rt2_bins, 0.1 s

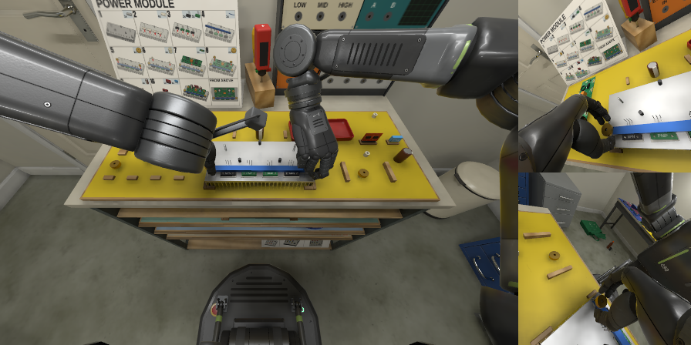R 417 -121 77, 0 0 -100, -91 -41 0, 28, tips 15 25 124, 23 68 126, 6 69 125, -10 40 66, -21 39 59. L 418 118 76, 0 0 -100, -91 -41 0, 28, tips 15 -25 124, 24 -68 125, 6 -69 126, -10 -40 66, -21 -39 60. Base. Head 0 45. Camera 181 0 410, 54 0 -84, 0 -100 0

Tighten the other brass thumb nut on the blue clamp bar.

0 128 128 128 127 127 130 179 128 128 128 128 128 128 128 128 128 128 128 128 128 128 128 128 128 128 129 128 129 178 128 128 128 128 128 128 128 128 128 128 128 128 128 128 128 128 128 128 128 128
